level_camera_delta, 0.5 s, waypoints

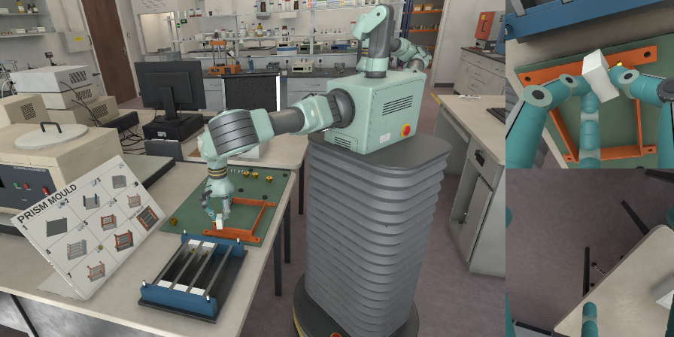R 490 319 1373, 0 100 0, -98 0 22, 142, tips 0 -82 147, 71 41 147, -71 41 147. L -136 588 837, 0 100 -7, -100 0 1, 11, tips 0 28 146, 6 -3 145, -5 -3 145. Base. Camera 692, -3 44 90, 100 6 0

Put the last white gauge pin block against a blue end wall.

R500500500500500500500 L499496432498402500499t500485494i483510488m517510488 B500500500
